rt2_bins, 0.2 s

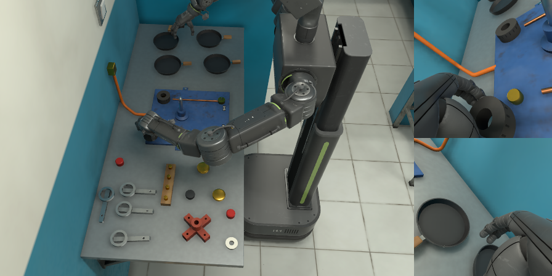R 502 -394 117, 0 0 -100, 97 26 0, 68, tips 13 -1 105, 20 80 105, 5 80 105, -8 34 55, -18 33 50. L 594 124 49, 0 0 -100, -50 87 0, 49, tips 13 -8 105, 21 -69 105, 5 -70 105, -8 -33 49, -18 -34 44. Base. Camera 321 1041 1279, 3 -59 -81, -100 -5 0

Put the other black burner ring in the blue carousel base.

0 128 128 128 128 128 128 41 128 128 128 128 128 128 128 128 128 128 128 128 128 128 128 127 107 130 128 128 128 147 128 128 128 128 128 128 128 128 128 129 127 127 128 127 127 128 128 128
